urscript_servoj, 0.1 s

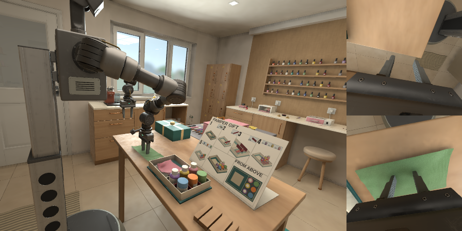R joints 73 13 -120 106 -61 -24 -3, 373 -115 16, 0 1 -100, -5 100 1, 45. L joints 93 32 -116 130 -69 -14 94, 379 221 162, 0 0 -100, -100 2 0, 49. Torso joints 866. Base. Camera -50 -936 466, 59 78 -22, 80 -59 8
servoj([1.2797, 0.2291, -2.0893, 1.8418, -1.0626, -0.4243, -0.0490]) # right
rq_move(151) # right
servoj([1.6173, 0.5584, -2.0288, 2.2711, -1.2045, -0.2460, 1.6400]) # left
rq_move(141) # left
set_torso([0.866])
set_base([0.000, 0.000, 0.0000])

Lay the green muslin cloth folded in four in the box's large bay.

servoj([1.2725, 0.2294, -2.0918, 1.8308, -1.0551, -0.4274, -0.0603]) # right
servoj([1.6173, 0.5578, -2.0287, 2.2699, -1.2045, -0.2451, 1.6394]) # left
set_base([0.000, 0.000, 0.0001])
